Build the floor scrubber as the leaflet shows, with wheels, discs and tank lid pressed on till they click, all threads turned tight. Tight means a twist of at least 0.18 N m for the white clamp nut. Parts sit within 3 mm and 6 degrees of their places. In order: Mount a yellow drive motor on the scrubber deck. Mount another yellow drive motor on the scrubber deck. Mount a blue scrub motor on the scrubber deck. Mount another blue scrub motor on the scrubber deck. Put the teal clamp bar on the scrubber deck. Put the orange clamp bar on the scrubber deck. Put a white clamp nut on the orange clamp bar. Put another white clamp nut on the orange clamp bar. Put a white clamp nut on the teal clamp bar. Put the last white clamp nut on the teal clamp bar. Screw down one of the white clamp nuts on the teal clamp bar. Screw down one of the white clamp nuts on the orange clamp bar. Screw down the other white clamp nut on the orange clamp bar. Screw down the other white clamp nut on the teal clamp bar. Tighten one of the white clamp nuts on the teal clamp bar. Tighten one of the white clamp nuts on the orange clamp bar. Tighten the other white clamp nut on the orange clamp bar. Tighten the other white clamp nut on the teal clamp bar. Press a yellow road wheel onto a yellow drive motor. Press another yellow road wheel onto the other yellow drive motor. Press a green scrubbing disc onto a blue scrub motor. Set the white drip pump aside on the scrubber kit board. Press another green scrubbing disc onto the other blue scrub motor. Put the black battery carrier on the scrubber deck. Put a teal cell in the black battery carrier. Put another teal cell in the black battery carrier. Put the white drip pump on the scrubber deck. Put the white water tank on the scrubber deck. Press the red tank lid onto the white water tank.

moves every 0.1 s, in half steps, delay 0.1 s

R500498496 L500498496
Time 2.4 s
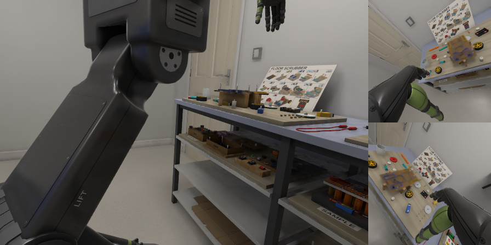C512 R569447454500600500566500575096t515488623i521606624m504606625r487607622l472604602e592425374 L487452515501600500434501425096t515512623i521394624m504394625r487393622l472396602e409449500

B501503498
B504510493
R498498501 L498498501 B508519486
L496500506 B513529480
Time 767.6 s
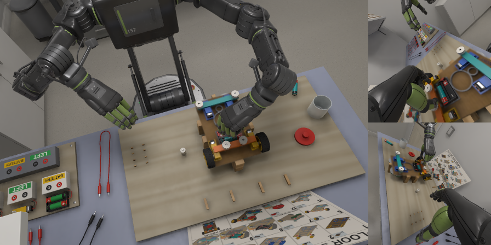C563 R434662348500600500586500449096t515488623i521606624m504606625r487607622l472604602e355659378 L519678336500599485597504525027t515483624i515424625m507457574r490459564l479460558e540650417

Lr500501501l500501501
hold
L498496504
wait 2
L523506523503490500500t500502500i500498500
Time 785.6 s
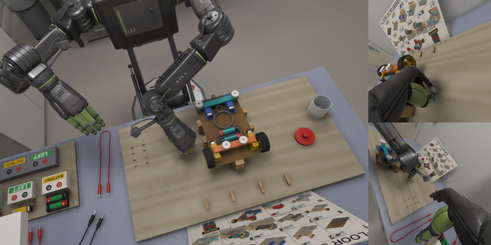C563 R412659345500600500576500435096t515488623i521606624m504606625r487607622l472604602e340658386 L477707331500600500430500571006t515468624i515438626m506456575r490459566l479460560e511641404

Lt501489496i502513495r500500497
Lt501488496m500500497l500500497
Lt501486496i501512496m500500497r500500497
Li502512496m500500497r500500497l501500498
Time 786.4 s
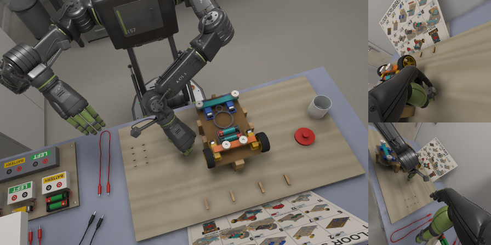C563 R412659345500600500576500435096t515488623i521606624m504606625r487607622l472604602e340659386 L477707331500600500430500571005t515468624i516440625m506456567r490459560l479459554e511641404

L519422516503486500500
L540416536507468503500m500500497l500499498e513456515
L559424549510452503500t502487496r499499498l500499498e519456521
L567440558511444505500e525470519
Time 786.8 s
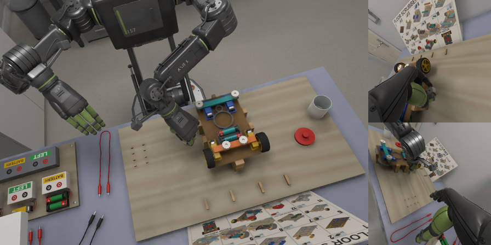C563 R411659345500600500576500435096t515488623i521606624m504606625r487607622l472604602e340658386 L483691336499600503419497559005t515468624i516440625m506456564r490459557l478459552e513634406

L573454561512442504500m500499499r499499499e528478519
L574458563513440505500e528478519
L571460563513440505500e525474522
L573460561514442502500e518462526
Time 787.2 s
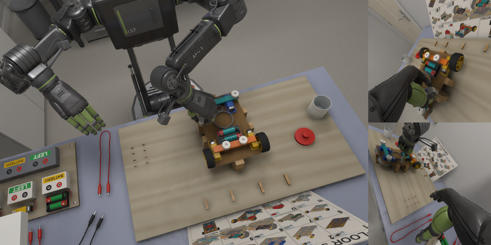C563 R412659345500600500576500435096t515488623i521606624m504606625r487607622l472604602e340659386 L497681349492599509402490519005t515468624i516440625m506455563r490458556l478458551e520627411

L569470559513444501500e514458527
L561490552511450502500e514470524
L546514541507462503500e519494513
L525538522504480502500e516514501
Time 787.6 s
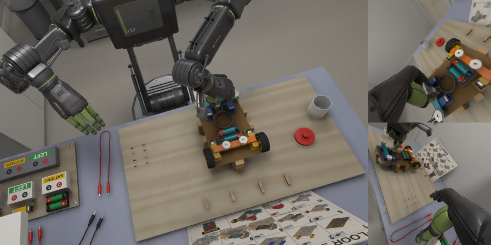C563 R411659345500600500576500435096t515488623i521606624m504606625r487607622l472604602e340658386 L511677360486598513403488480005t515468624i516440625m506455563r490458556l478458551e524619417

L509538509
L502520503
hold
hold
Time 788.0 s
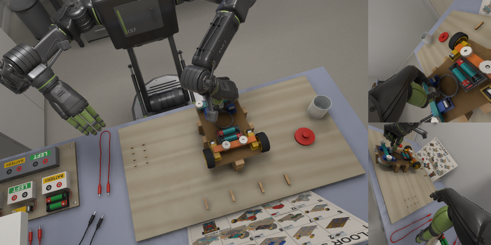C563 R412659345500600500576500435096t515488623i521606624m504606625r487607622l472604602e340658386 L513684362484598514404488474005t515468624i516440625m506455563r490458556l478458551e527621417

hold
hold
L500500503
L499504506498500501500
L500506510498502504500
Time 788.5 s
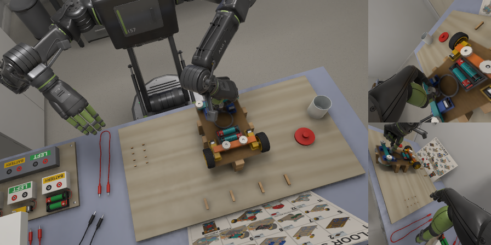C563 R412659345500600500576500435096t515488623i521606624m504606625r487607622l472604602e340658386 L513684362484598514404488474005t515468624i516440625m506455563r490458556l478458551e527621417

L501506509
L502506506
L501506502
L504504499
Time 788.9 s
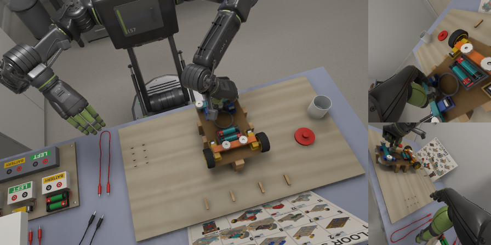C563 R412659345500600500576500435096t515488623i521606624m504606625r487607622l472604602e340658386 L512685363483598513404486475005t515468624i516440625m506455563r490458556l478458551e529622418

L503500500497500495500
L497500507489500488500
L492502510485500482500
L492502510482500478500
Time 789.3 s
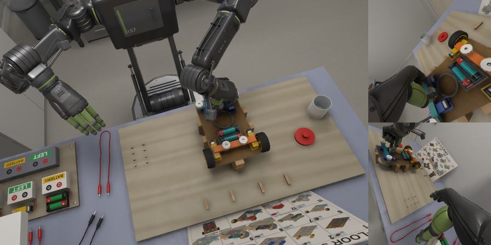C563 R412659345500600500576500435096t515488623i521606624m504606625r487607622l472604602e340658386 L512686363487599510404489476005t515468624i516440625m506455563r490458556l478458551e529621418

L493502507485500482500
L496506505
L501508504
hold
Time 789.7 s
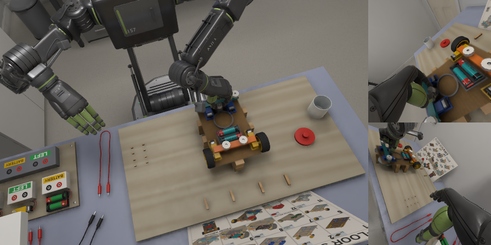C563 R411659345500600500576500435096t515488623i521606624m504606625r487607622l472604602e340658386 L511687363499600499403499476005t515468624i516440625m506455563r490458556l478458551e527619419

hold
L500498503
hold
hold
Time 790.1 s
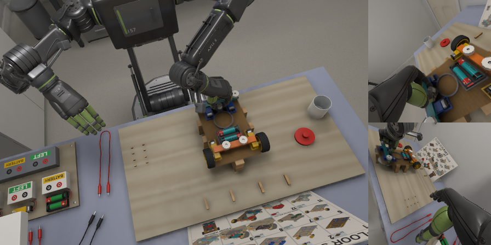C563 R412659345500600500576500435096t515488623i521606624m504606625r487607622l472604602e340658386 L511688364499600500403499476005t515468624i516440625m506455563r490458556l478458551e528620418

L502496503t501488496i501510497r500499500
Lt501495499i501504499
Lt500501500i500499500r500501500
L501494502t500503500i500498500r500501500
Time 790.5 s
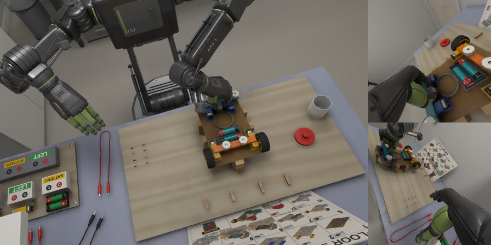C563 R412659345500600500576500435096t515488623i521606624m504606625r487607622l472604602e340658386 L511688364499600500403499476006t515468624i515439625m506455563r490457556l478458551e528619419

L501482502t500505500i500496500
L501468502t500504500
L502464503t500503500i500497500m500500502r500501502l500501501
L501468504t500502500i500498500m500501507r500501506l501503503
